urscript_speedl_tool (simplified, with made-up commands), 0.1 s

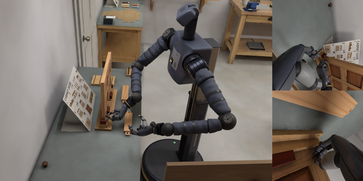R -128 1178 1411, -99 15 1, 10 70 -71, 0, tips 14 43 123, 24 58 126, 6 51 123, -10 43 56, -22 42 51. L 44 1056 1214, -54 -4 84, 58 -74 34, 67, tips 15 -6 124, 24 -88 126, 6 -88 126, -10 -40 66, -22 -39 59. Base. Camera 1268, 3 56 82, 100 -5 0

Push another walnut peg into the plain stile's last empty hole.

right: speedl(in_tool([0.001, -0.005, 0.021, 0.00, 0.00, 0.00]), a=5)
right: rq_move(255)
right: set_thumb([0.000, 0.000, 0.000])
right: set_index([0.000, 0.000, 0.000])
right: set_middle([0.000, 0.000, 0.000])
right: set_ring([0.000, 0.000, 0.000])
right: set_little([0.000, 0.000, 0.000])
left: speedl(in_tool([0.000, 0.000, 0.000, 0.00, 0.00, 0.00]), a=5)
left: rq_move(77)
left: set_thumb([0.000, 0.000, 0.000])
left: set_index([0.000, 0.000, 0.000])
left: set_middle([0.000, 0.000, 0.000])
left: set_ring([0.000, 0.000, 0.000])
left: set_little([0.000, 0.000, 0.000])
set_base([0.000, 0.000, 0.00])
